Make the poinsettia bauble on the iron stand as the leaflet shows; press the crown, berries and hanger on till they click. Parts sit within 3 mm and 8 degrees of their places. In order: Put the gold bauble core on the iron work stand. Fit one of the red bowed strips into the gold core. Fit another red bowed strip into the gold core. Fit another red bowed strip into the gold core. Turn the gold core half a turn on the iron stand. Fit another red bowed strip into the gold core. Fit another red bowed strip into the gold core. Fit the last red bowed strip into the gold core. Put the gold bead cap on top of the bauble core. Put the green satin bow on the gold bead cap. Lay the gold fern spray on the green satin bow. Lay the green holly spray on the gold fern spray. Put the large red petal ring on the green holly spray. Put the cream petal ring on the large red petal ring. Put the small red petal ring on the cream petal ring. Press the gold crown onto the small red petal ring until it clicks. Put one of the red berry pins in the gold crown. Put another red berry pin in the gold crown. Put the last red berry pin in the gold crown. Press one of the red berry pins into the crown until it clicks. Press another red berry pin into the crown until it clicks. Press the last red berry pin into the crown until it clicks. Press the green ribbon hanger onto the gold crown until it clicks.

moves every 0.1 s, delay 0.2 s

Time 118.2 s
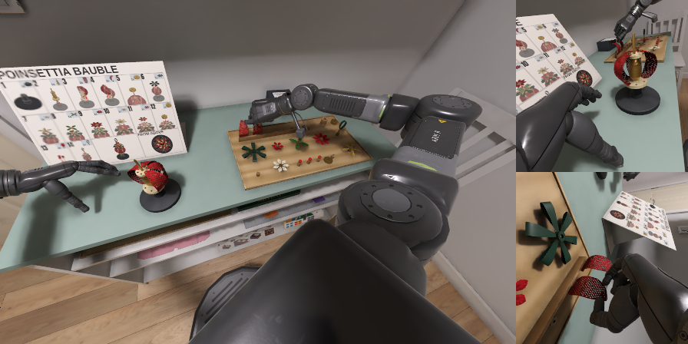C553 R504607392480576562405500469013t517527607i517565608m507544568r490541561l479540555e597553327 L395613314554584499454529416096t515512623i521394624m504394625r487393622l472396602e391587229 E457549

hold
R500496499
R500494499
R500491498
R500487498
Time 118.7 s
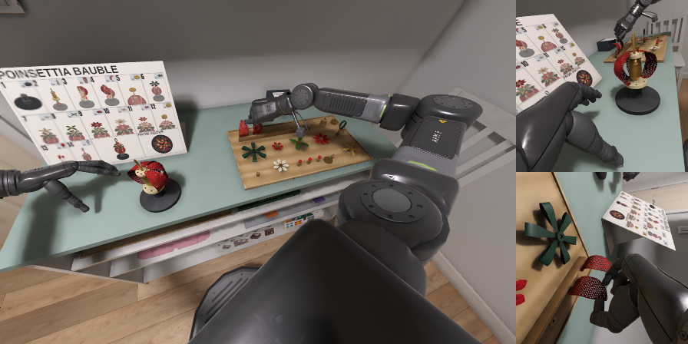C553 R504606392480576562405500469013t517527607i517565608m507544568r490541561l479540555e598553327 L395613314554584499454529416096t515512623i521394624m504394625r487393622l472396602e391587229 E457549

R500476499
R499466499
R497456495500501500500
R493451489
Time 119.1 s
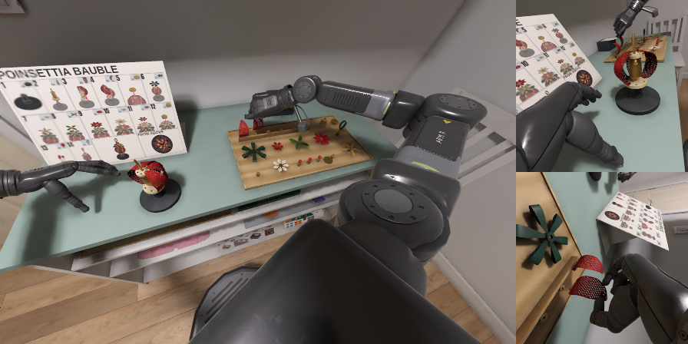C553 R505599392480576562405500469013t517527607i517565608m507544568r490541561l479540555e598552327 L395613314554584499454529416096t515512623i521394624m504394625r487393622l472396602e391587229 E457549

R485454478500502500500
R477463468499502500500
R472472461499502500500
R470478458500502500500
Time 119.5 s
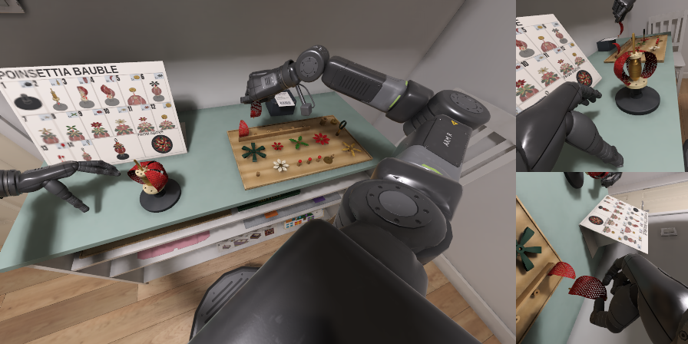C553 R500581386481576562404500471013t517527607i517565608m507544568r490541561l479540555e598551326 L395613314554584499454529416096t515512623i521394624m504394625r487393622l472396602e391587229 E457549

R468482456500502500500
R467484455499502501500
R467487455499502501500
R468489454e468498522
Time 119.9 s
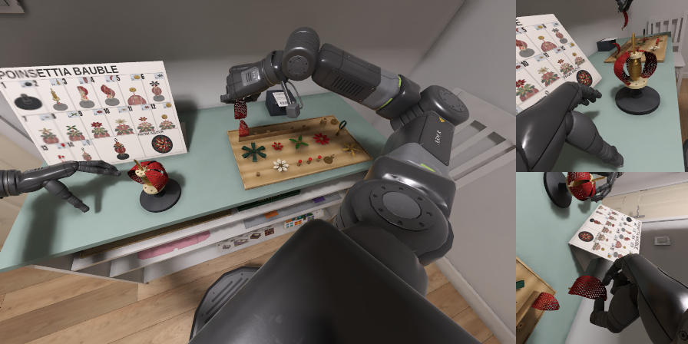C553 R488573369483576562403500474013t517527607i517565608m507544568r490541561l479540555e593552331 L395613314554584499454529416096t515512623i521394624m504394625r487393622l472396602e391587229 E457549

R468491454500501500500
R467492453500502500500
R467495453499502500500
R467496454499502500500
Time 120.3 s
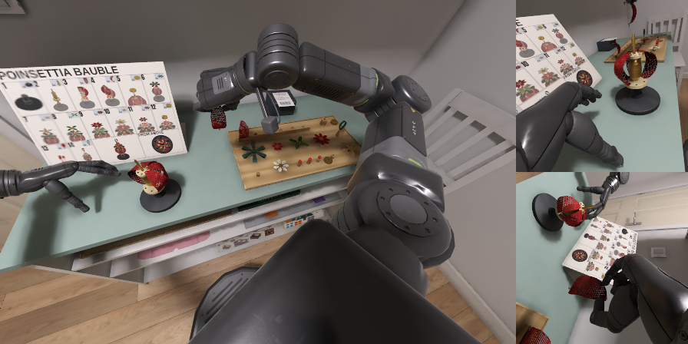C553 R474569351484576562403499476013t517527607i517565608m507544568r490541561l479540555e580552341 L395613315553584499453529416096t515512623i521394624m504394625r487393622l472396602e391587229 E457549

R467497454e436492517
R467498453500501500500e432490512
R467500454500502500500e429490506
R468502454e428491499
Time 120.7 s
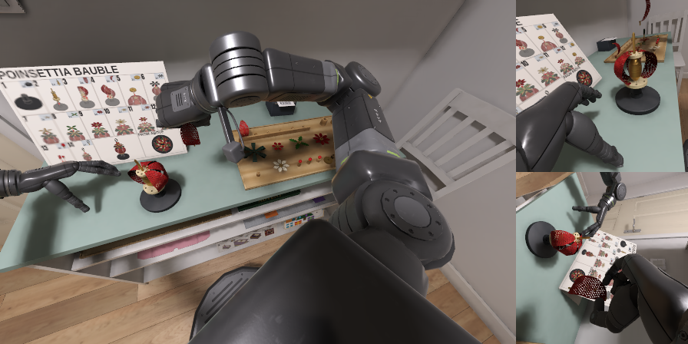C553 R461568332486577562402499479013t517527607i517565608m507544568r490541561l479540555e556550350 L395613314554584499454529416096t515512623i521394624m504394625r487393622l472396602e391587229 E457549

R468505454500502500500e429492494
R468507455
R468511455499502500500
R470515456499502501500
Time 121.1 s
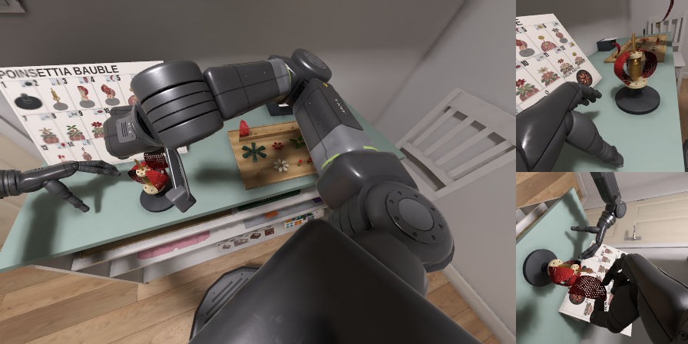C553 R447570313487577562402499481013t517527607i517565608m507544568r490541561l479540555e527546350 L395613314554584499454529416096t515512623i521394624m504394625r487393622l472396602e392587229 E457549

R473524461499502501500
R477532470500502501500
R486535496e490518495
R494533521
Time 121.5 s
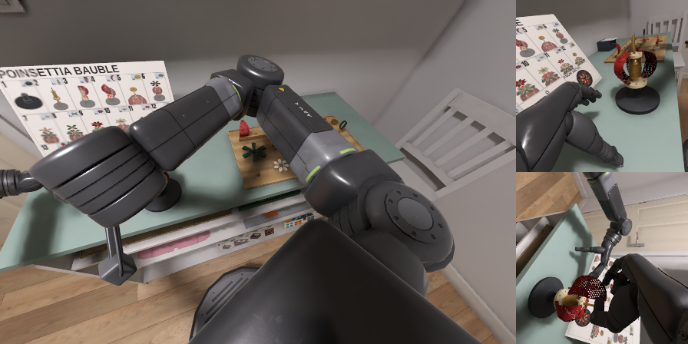C553 R435578297489578562401498485013t517527607i517565608m507544568r490541561l479540555e501547342 L395613314554584499454529416096t515512623i521394624m504394625r487393622l472396602e392587229 E457549

R498527534
R500521531499500500500
R499512525
R498506521
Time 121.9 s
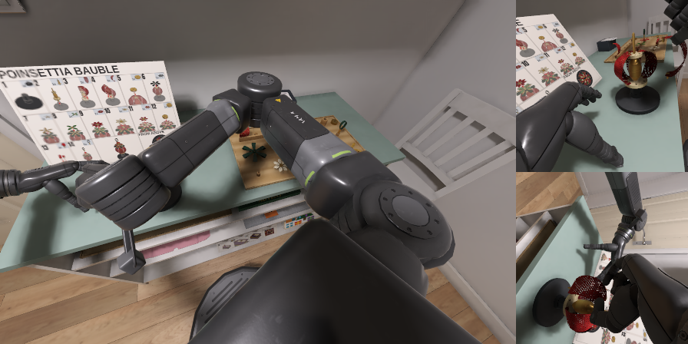C553 R431591304489578562401498485013t517527607i517565608m507544568r490541561l479540555e503555342 L395613314554584499454529416096t515512623i521394624m504394625r487393622l472396602e392587229 E457549

R499502517
R500501513
R500499508
hold
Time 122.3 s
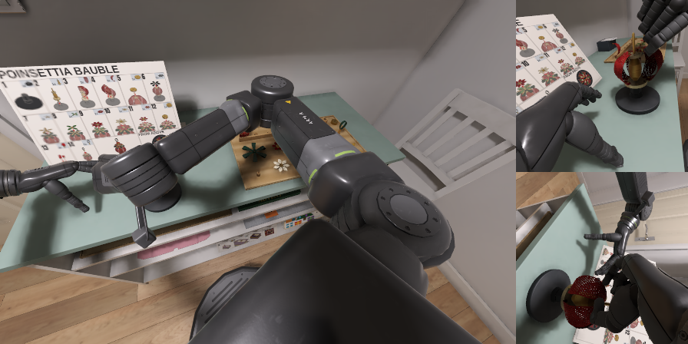C553 R431594312490578562401498486013t517527607i517565608m507544568r490541561l479540555e510557346 L395613314554584499454529416096t515512623i521394624m504394625r487393622l472396602e392587229 E457549

hold
R501499499
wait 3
R502500500
hold
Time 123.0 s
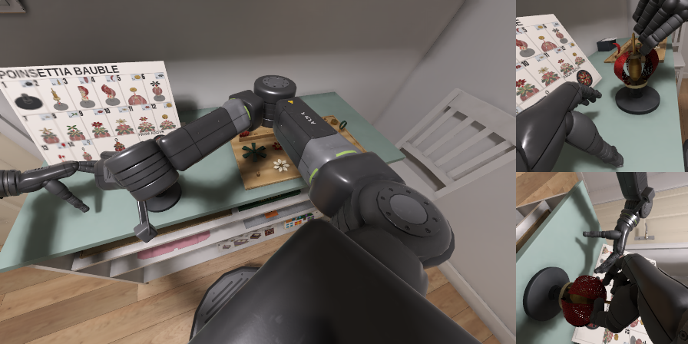C553 R430594314490578562401498486013t517527607i517565608m507544568r490541561l479540555e512558346 L395613314554584499454529416096t515512623i521394624m504394625r487393622l472396602e392587229 E457549

hold
hold
R501499499501500500500
R501498499502501500500
R501498498504501499500
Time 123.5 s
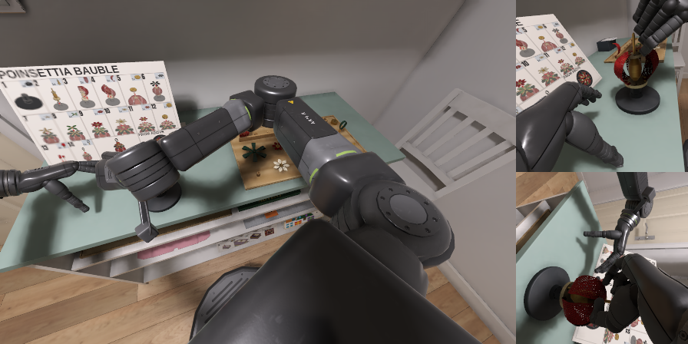C553 R431594314490578562401498486013t517527607i517565608m507544568r490541561l479540555e512558346 L395613314554584499454529416096t515512623i521394624m504394625r487393622l472396602e392587229 E457549

R501498498505501499500
R501499498505501499500
hold
R501499499502500500500
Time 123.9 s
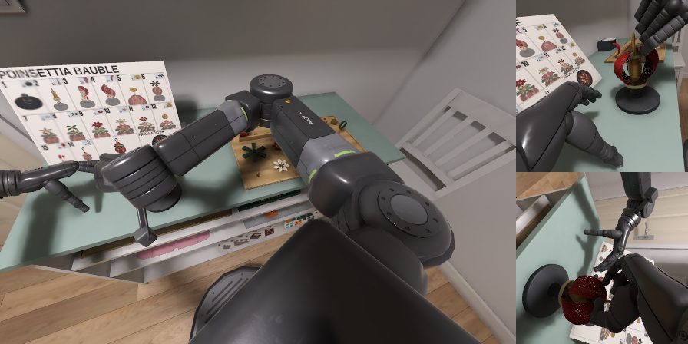C553 R431594314491575566401500487013t517527607i517565608m507544568r490541561l479540555e510557345 L395613314554584499454529416096t515512623i521394624m504394625r487393622l472396602e392587229 E457549

hold
hold
R501500500
R501501500499501500500
hold
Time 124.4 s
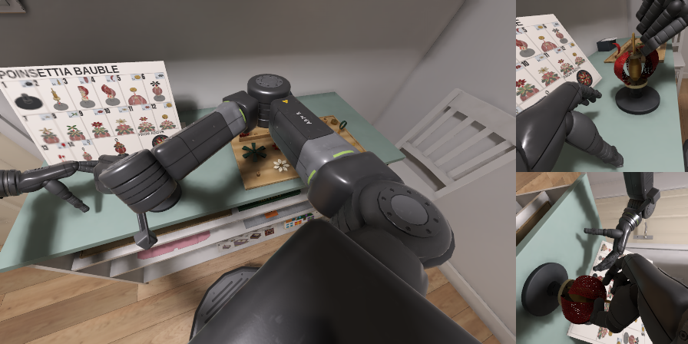C553 R431594314492573568401501487013t517527607i517565608m507544568r490541561l479540555e509557345 L395613314554584499454529416096t515512623i521394624m504394625r487393622l472396602e392587229 E457549

R501500499
R501502499
R501505499
R501505500
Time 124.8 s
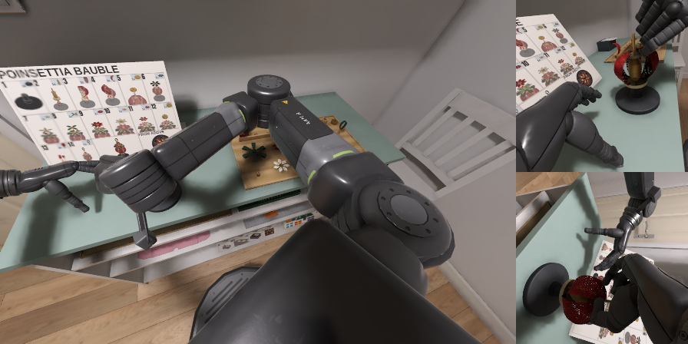C553 R431594314492573567401501488013t517527607i517565608m507544568r490541561l479540555e509557345 L395613314554584499454529416096t515512623i521394624m504394625r487393622l472396602e392587229 E457549

R501504500
R501502500
hold
hold
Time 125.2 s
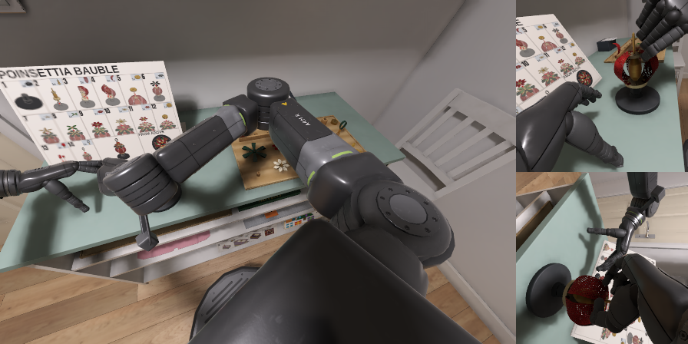C553 R431596314492573567401501488013t517527607i517565608m507544568r490541561l479540555e509559345 L395613314554584499454529416096t515512623i521394624m504394625r487393622l472396602e392587229 E457549

Rt499501499
Rt500500499i500499500
Rt500499500i500501500
Rt500498500i500502500
Rt500498501i500503500
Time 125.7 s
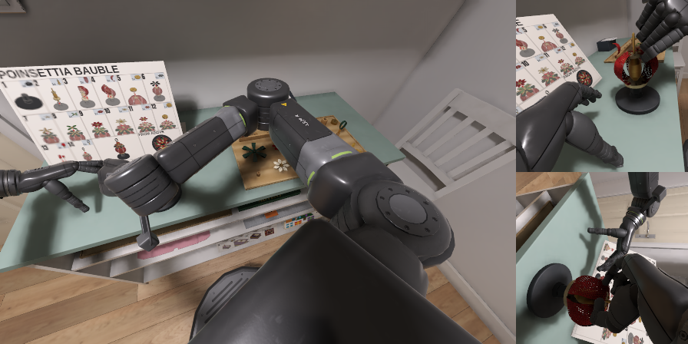C553 R431597314492573567401501488013t517527607i517565608m507544568r490541561l479540555e509559345 L395613314554584499454529416096t515512623i521394624m504394625r487393622l472396602e392587229 E457549

Rt500496500i500505500m500500502r500500501l500500501
Rt500498500m500500504r500500502l500499502
Rm500500504l500499503
R501499499m500500503r500500502
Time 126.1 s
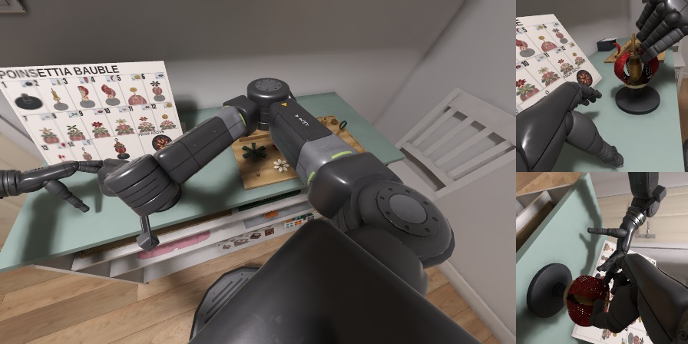C553 R431597314492573567401501488017t517524607i517569608m507544569r490541561l479540555e509559345 L395613314554584499454529416096t515512623i521394624m504394625r487393622l472396602e392587229 E457549

R502497497m500500502r500500502e499495500
R503494495r500500502l501500501
R503490492
R503487490r500499501l500500501
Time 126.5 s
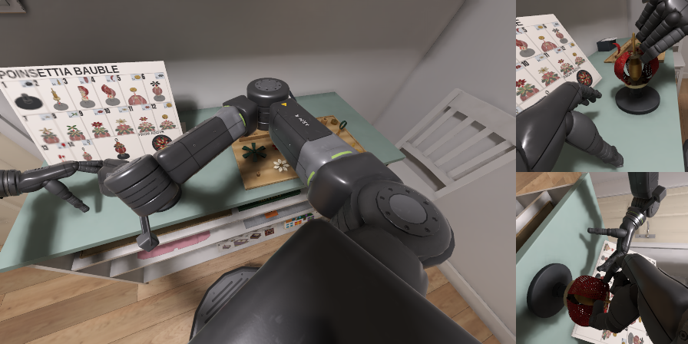C553 R431597313492574567401501488020t517523607i517571608m507544573r490541564l478539558e508558345 L395613314554584499454529416096t515512623i521394624m504394625r487393622l472396602e392587229 E457549

R502483490r500499501l500500501
R502481491
R502483493
R502487495
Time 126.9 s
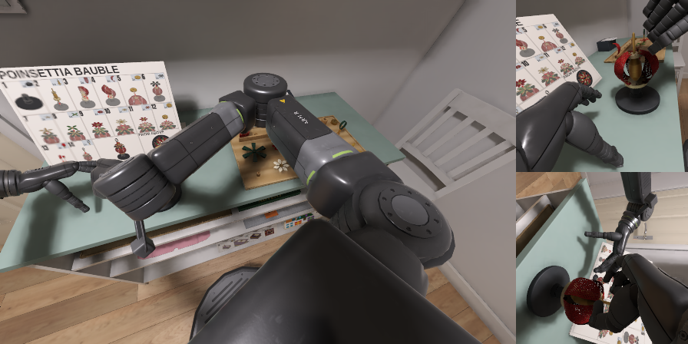C553 R432592310492573567401500488020t517523607i517571608m507544574r490540566l479539559e506555344 L395614314554584499454529416096t515512623i521394624m504394625r487393622l472396602e392587229 E457549

R501493498
R501497499
hold
hold
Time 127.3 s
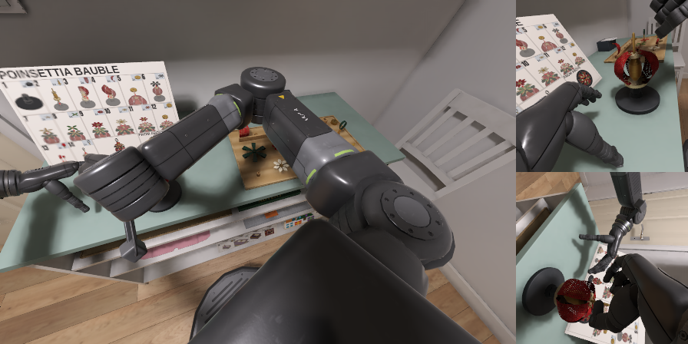C553 R432587308492573567401501488020t517523607i517571608m507544574r490540566l479539560e504553343 L395614314554584499454529416096t515512623i521394624m504394625r487393622l472396602e392587229 E457549

Re501490501
Re502476501
Re501464497
Re502460496
Re502460494
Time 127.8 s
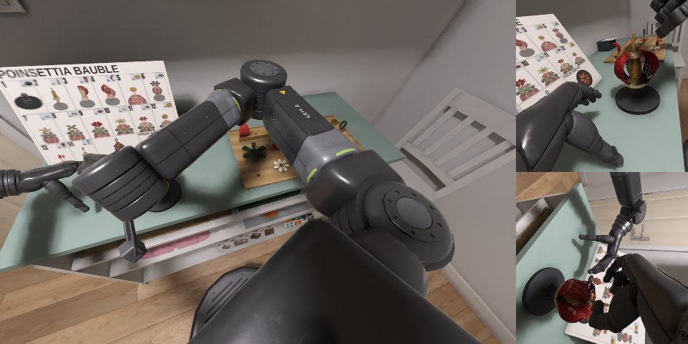C553 R432587308492573568401501488020t517523607i517571608m507544574r490540566l479539560e504548343 L395613314554584499454529416096t515512623i521394624m504394625r487393622l472396602e392587229 E457549

R501499499e501460491
Re501462489
Re500465487
R501499500
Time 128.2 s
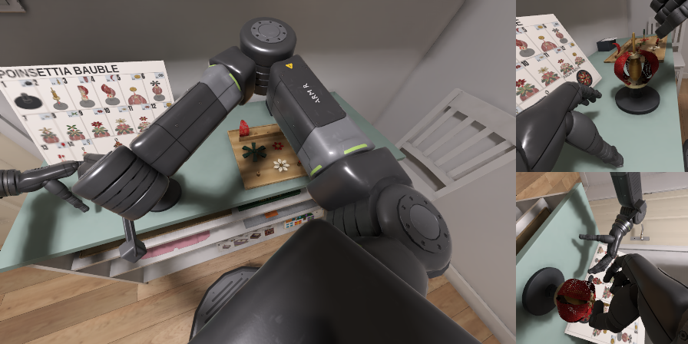C553 R432587308492573568401501488020t517523607i517571608m507544574r490540566l479539560e505531340 L395613314554584499454529416096t515512623i521394624m504394625r487393622l472396602e392587229 E457549

hold
hold
hold
hold
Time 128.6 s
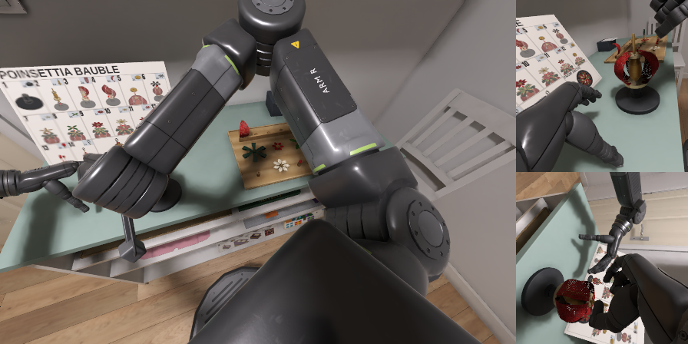C553 R432587308492573568401501488020t517523607i517571608m507544574r490540566l479539560e505522337 L395613315554584499454529416096t515512623i521394624m504394625r487393622l472396602e392587229 E457549

R504496503t499498500i499502500e506495501
R509493508500499501500
R516491517500498501500
R523490526500497500500
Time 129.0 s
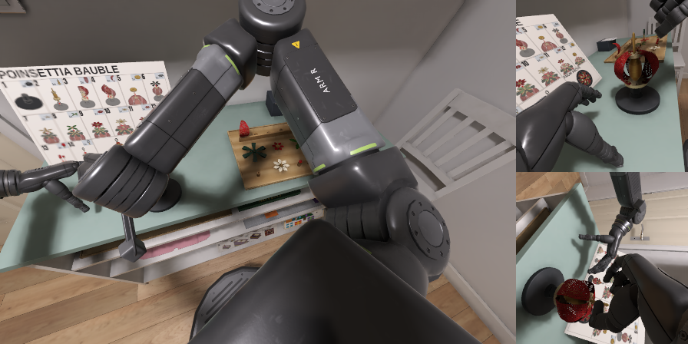C553 R432586308492573567401501488020t517522607i517572608m507544574r490540566l479539560e506522337 L395613314554584499454529416096t515512623i521394624m504394625r487393622l472396602e392587229 E457549

R530492536499497500500
R535495540499497500500e566508517
R537498543e571509513
R536500543500497500500e571515507
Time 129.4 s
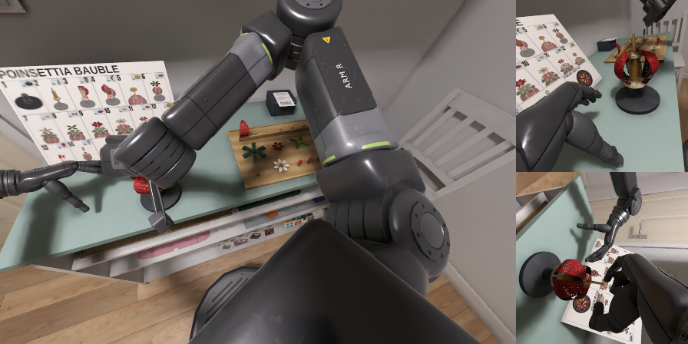C553 R440583318489574567401500484022t516521607i516573608m507544574r490540566l479539560e522522344 L395613314554584499454529416096t515512623i521394624m504394625r487393622l472396602e392587229 E457549

R536504542e571520503
R536505542500497500500e566521495
R536506542
R535507542499498500500
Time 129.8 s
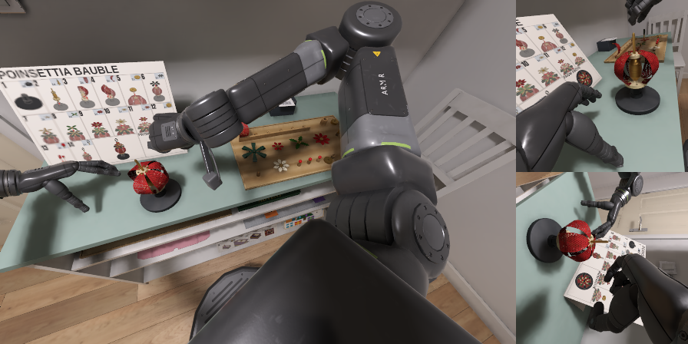C553 R455584336487574566402500480022t516521607i516573608m507544574r490540566l479539560e552528347 L395613314554584499454529416096t515512623i521394624m504394625r487393622l472396602e391587229 E457549

R535509542499497499500
R535511542
R534513540500497500500
R534514540500497500500
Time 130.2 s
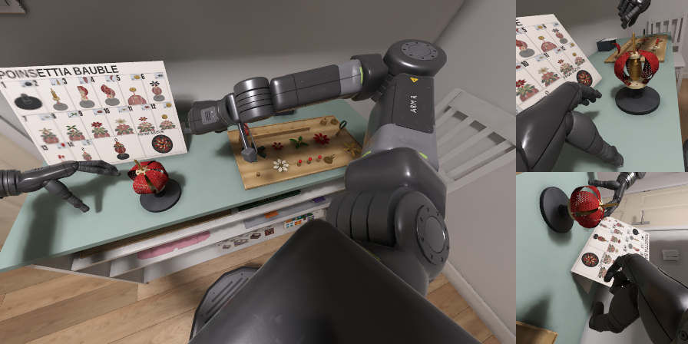C553 R470587354484575564403500477022t516521607i516573608m507544574r490540566l479539560e576538341 L395613314554584499454529416096t515512623i521394624m504394625r487393622l472396602e391587229 E457549

R533517539500497500500
R531519538500497500500
R527522533500497499500
R521521527500498499500
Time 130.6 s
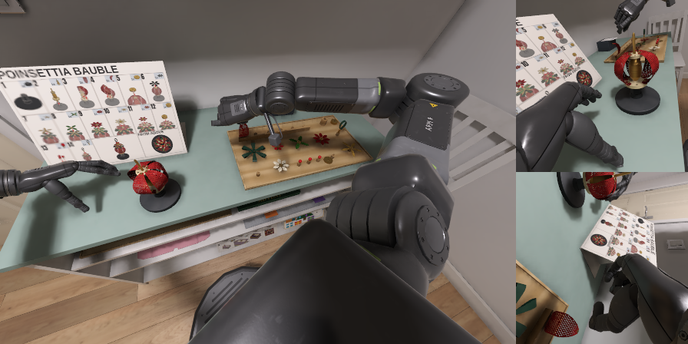C553 R482593369482575563404500473022t516521607i516573608m507544574r490540566l479539560e590547334 L395613314554584499454529416096t515512623i521394624m504394625r487393622l472396602e391587229 E457549

R511517518
R503511510
R499505503
hold
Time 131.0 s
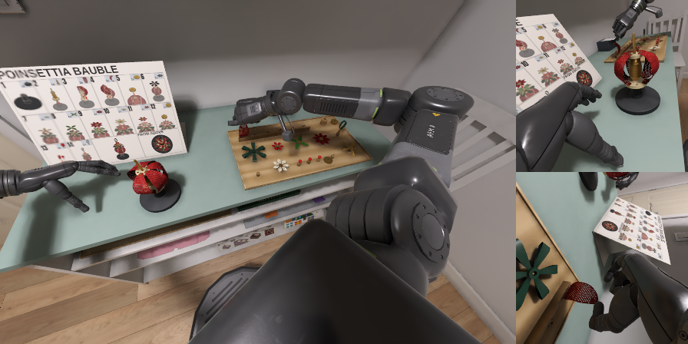C553 R492603383480576562405500470022t516521607i516573608m507544574r490540566l479539560e593551331 L395613314553584499454529416096t515512623i521394624m504394625r487393622l472396602e391587229 E457549

hold
hold
hold
hold
R499498498
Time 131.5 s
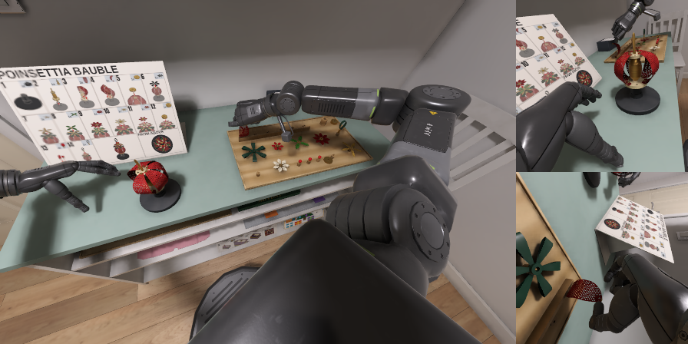C553 R492604384481576562405500470022t516521607i516573608m507544574r490540566l479539560e593550332 L395613314554584499454529416096t515512623i521394624m504394625r487393622l472396602e391587229 E457549

R498498498
hold
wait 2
R500501501500499500500
R499504504
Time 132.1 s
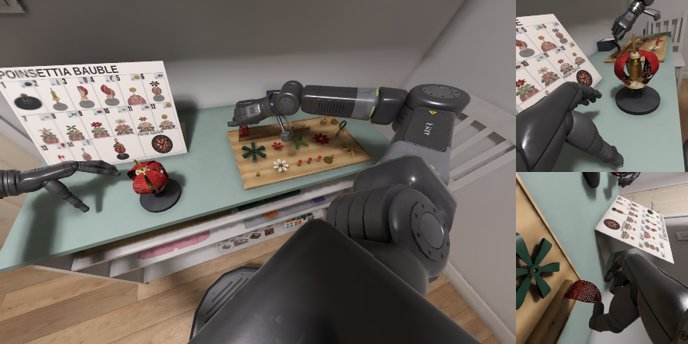C553 R492604384481576562405500470022t516521607i516573608m507544574r490540566l479539560e593550332 L395613314554584499454529416096t515512623i521394624m504394625r487393622l472396602e391587229 E457549

R498506505
R498506505501500500500
R498505504
R499504503
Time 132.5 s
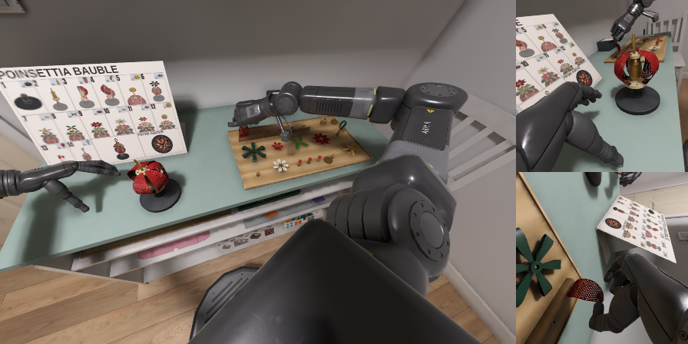C553 R491606385480576562405500469022t516521607i516573608m507544574r490540566l479539560e591550333 L395613314554584499454529416096t515512623i521394624m504394625r487393622l472396602e391587229 E457549

hold
hold
R499498499
hold
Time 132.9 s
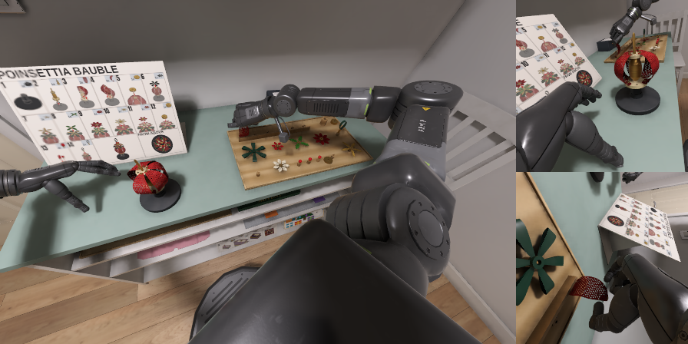C553 R491608387480575563405500469022t516521607i516573608m507544574r490540566l479539560e590549334 L395613314554584499454529416096t515512623i521394624m504394625r487393622l472396602e391587229 E457549

Rt501503500i501497500
Rt501505500i501495500
Ri501495500
Ri500495500
Ri500495500
Ri500497500
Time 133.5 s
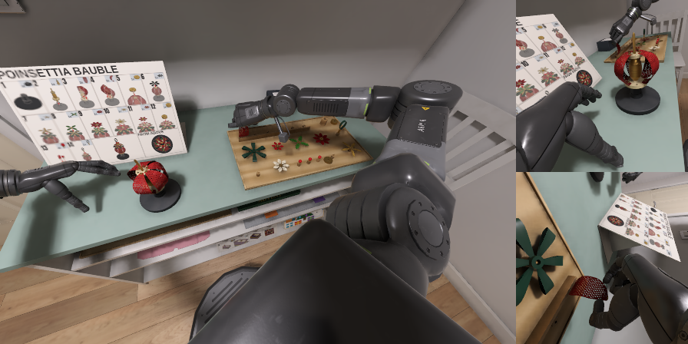C553 R491608387480575563405500469016t517525607i517569608m507544574r490540566l479539560e590549334 L395613314554584499454529416096t515512623i521394624m504394625r487393622l472396602e391587229 E457549

Rt500500499i500499499r500500499l500500499
Rm500500497r500500497l500500497
Rt500503499i500497499
R500498499m500500497r500500497l501500497
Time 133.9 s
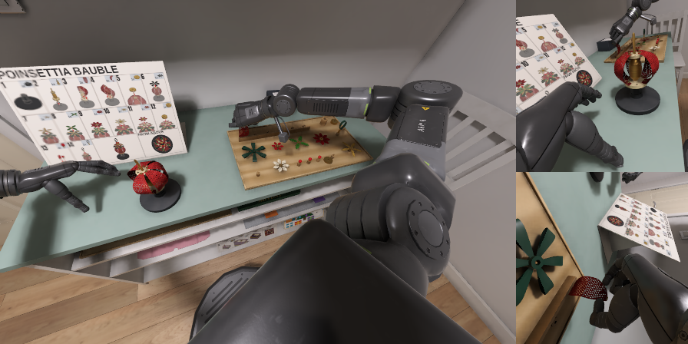C553 R491608387480575563405500469015t517525607i517566608m507544574r490540566l479539560e590549334 L395613314554584499454529416096t515512623i521394624m504394625r487393622l472396602e391587229 E457549

R500497498m500500497r500501498l501501498
R500497498
R500496499i501497499r500501499
R500496499
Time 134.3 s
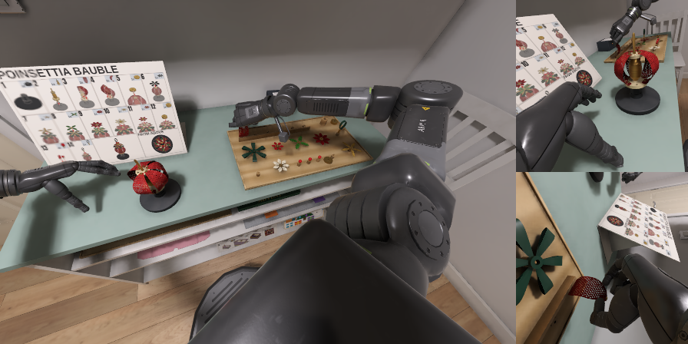C553 R491608387480575563405500469013t517526606i518565608m507544570r490540562l479540556e590549334 L395613314554584499454529416096t515512623i521394624m504394625r487393622l472396602e391587229 E457549

R500496499
hold
hold
hold
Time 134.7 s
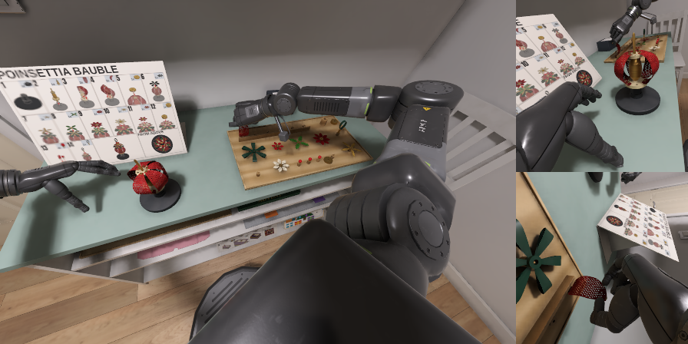C553 R491607387480575563405500469012t517527607i518565608m507544569r490541561l479540555e590549334 L395613314554584499454529416096t515512623i521394624m504394625r487393622l472396602e391587229 E457549

R500497498
R500494498
R500490498
R500486498
R500476499
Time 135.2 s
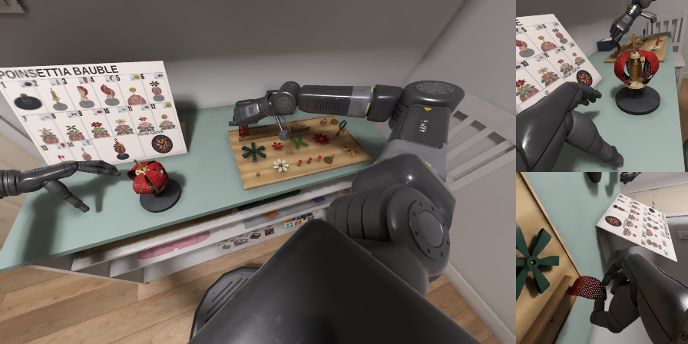C553 R491606387480575563405500469012t517527607i518565608m507544569r490541561l479540555e590549334 L395613314554584499454529416096t515512623i521394624m504394625r487393622l472396602e391587229 E457549

R499465498
R491461489500504500500
R481462479499508500500
R470466470499512499500
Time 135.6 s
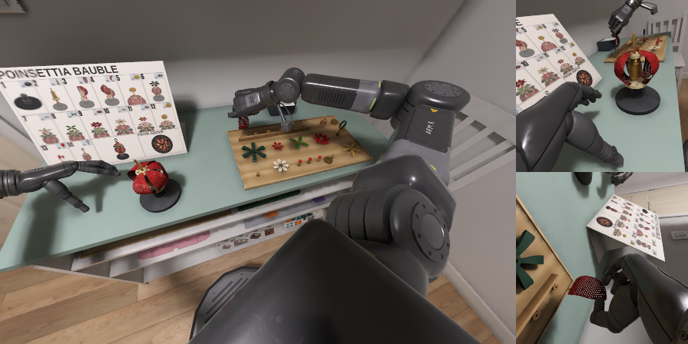C553 R490595387480575563405500470012t517527607i518565608m507544568r490541561l479540555e591549333 L395613314554584499454529416096t515512623i521394624m504394625r487393622l472396602e391587229 E457549

R465470465500515500500
R463472462500516500500
R463473462500517501500
R463473462500517501500e448466518
